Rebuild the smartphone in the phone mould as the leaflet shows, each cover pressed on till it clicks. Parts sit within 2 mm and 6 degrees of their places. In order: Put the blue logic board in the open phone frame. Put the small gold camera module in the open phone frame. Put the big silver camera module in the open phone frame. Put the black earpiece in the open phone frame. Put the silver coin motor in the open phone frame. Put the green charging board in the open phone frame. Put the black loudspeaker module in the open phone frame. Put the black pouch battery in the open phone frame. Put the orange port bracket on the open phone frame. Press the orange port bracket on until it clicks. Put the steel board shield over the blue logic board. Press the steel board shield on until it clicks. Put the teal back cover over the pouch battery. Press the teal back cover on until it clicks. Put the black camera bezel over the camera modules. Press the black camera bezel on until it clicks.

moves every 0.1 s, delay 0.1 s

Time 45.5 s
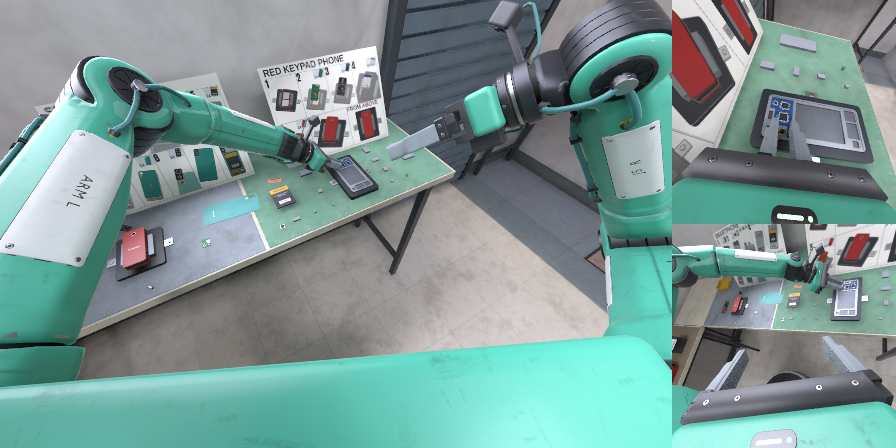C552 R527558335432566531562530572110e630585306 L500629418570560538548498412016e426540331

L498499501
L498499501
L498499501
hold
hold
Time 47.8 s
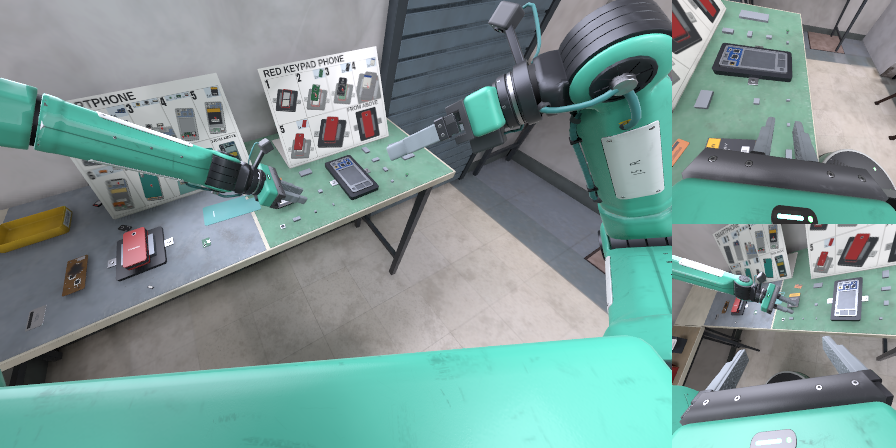C552 R528558335432566531562530572110e631585306 L474619369572563530538500408027e382521310

L470515469500504501500e469515480
L481519480500503501500e482517491
L492519491499502501500
L498512498
hold
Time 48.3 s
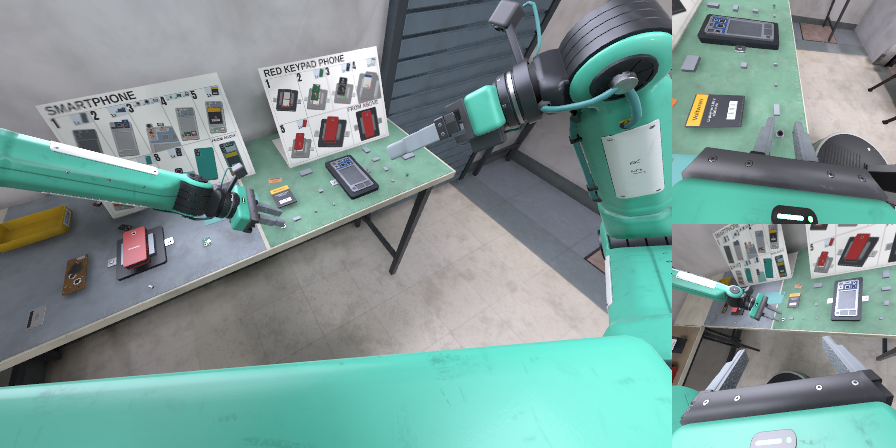C552 R528557336432567531562530572110e631585307 L462627357572564525533500406027e369527302

hold
L500499498
hold
hold
hold
hold
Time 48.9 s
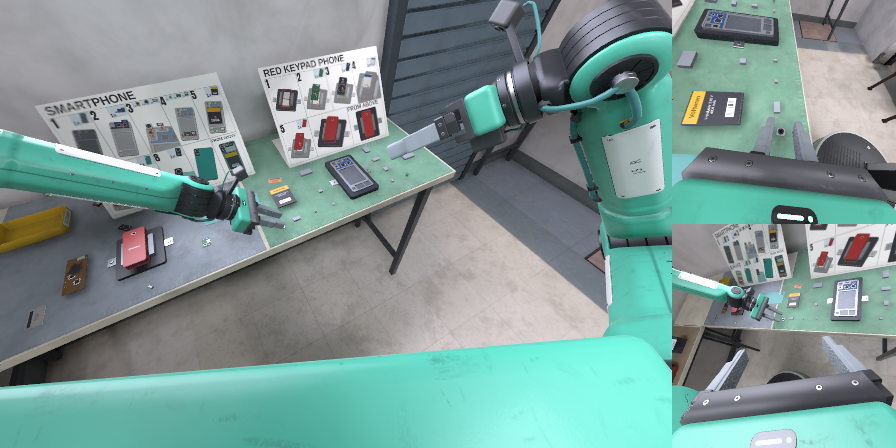C552 R528557335432566531562530572110e630585306 L462628357572565525533500405027e369528302

L502506500501500499500
L504513502e502516508
L502514502e503514508
L501510500e502510505
L500505499e500506502
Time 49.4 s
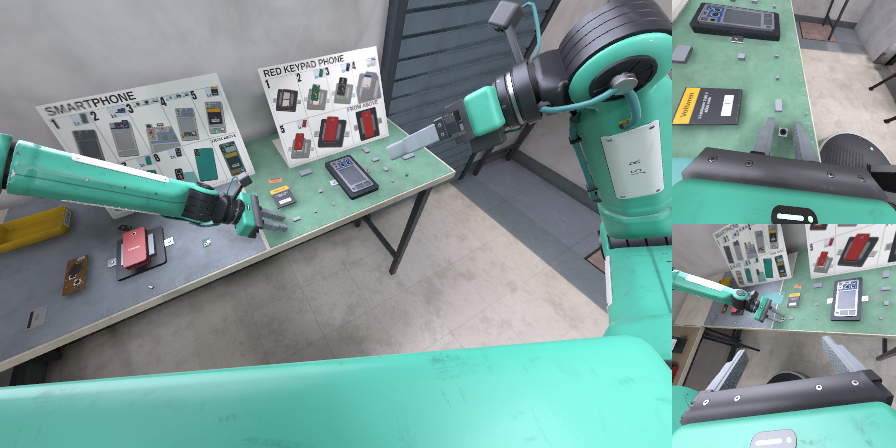C552 R528558335432567531562530572110e631585306 L463633358573564525533500405027e370533304

L500502499500499500500e501503502
Le501502502
L500502499500500500500
hold
hold
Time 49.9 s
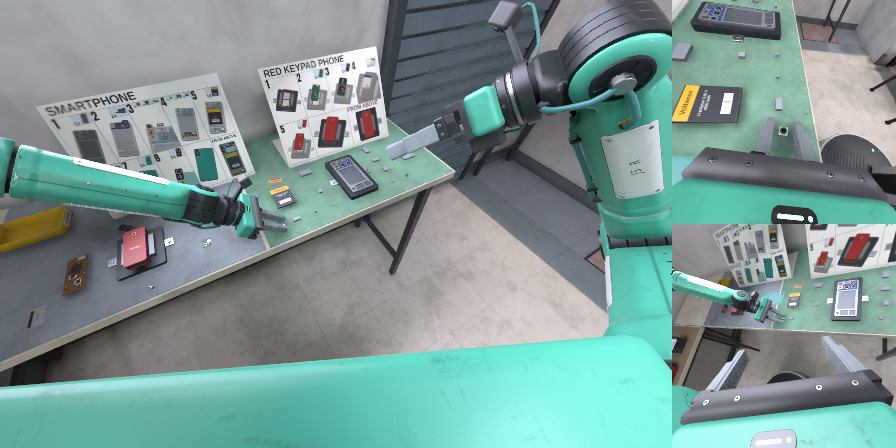C552 R528558336432566531562530572110e630585307 L462633358573563526533501406027e369534304

L500500499500500500497
L500498499e505494503
Le505493503
L501498499500500501497
hold
L500499499500500500497
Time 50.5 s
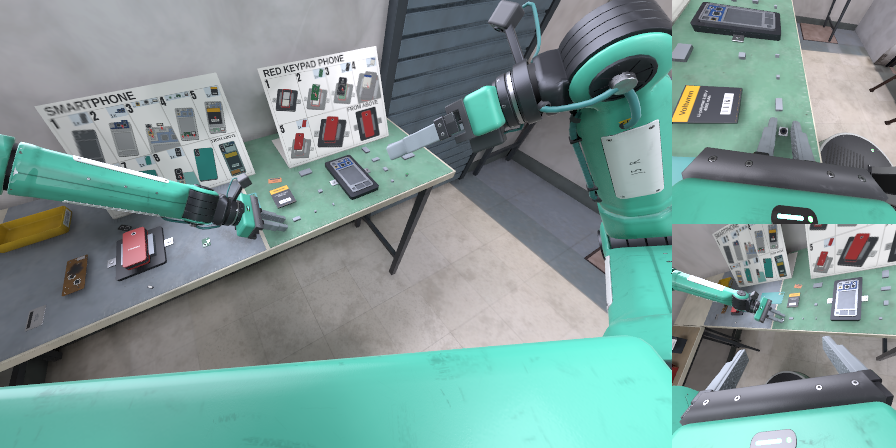C552 R528557335432566531562530572110e630585306 L463633358573564526533500406021e370533304

hold
L499499499500500500497
hold
L500499499500500500497
hold
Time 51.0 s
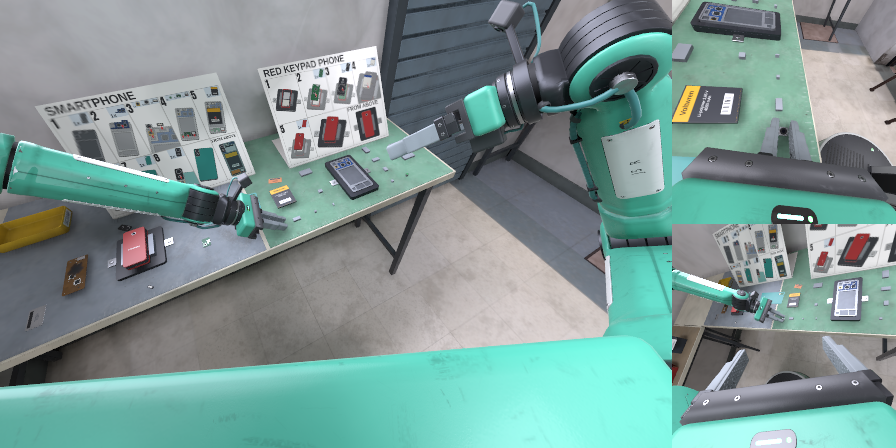C552 R528557335432566531562530572110e631585306 L462633358573564526533500406015e370532304

L500499499500500500497
L500492499
L501480501
L505471509500498500500e508479499
L512469521500497500500e517479506
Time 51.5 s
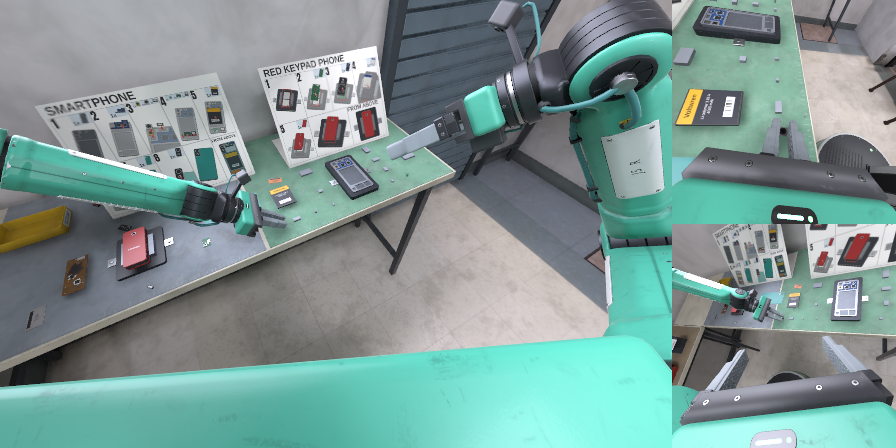C552 R528557335432567531562530572110e631585306 L463627359573564526534500406012e372526303

L518476532500497500500e529481516
L522486540e536489523
L524493543501497500500
L525496544501497500500
L524497543500497500500
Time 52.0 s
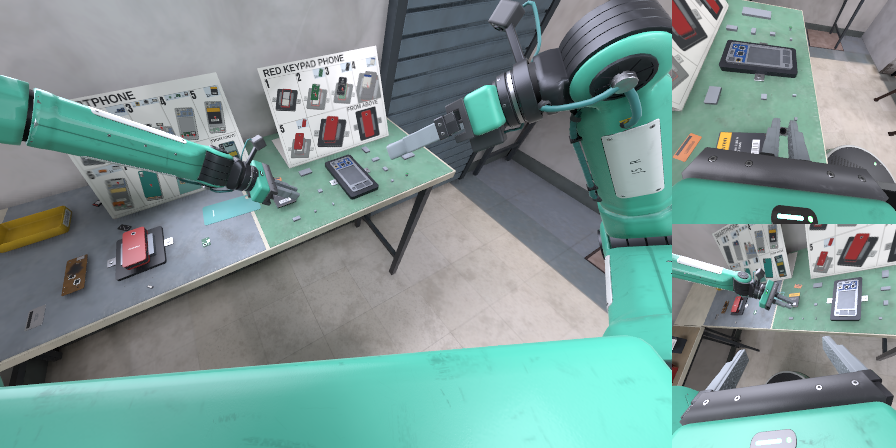C552 R527557335432567531562530572110e630585306 L474618378571563530539500408012e389520314

L524498543500497500500
L524498543501497500500
L524498543501497500500
L524499543501496500500e539516518
L524499543501496500500e538521517
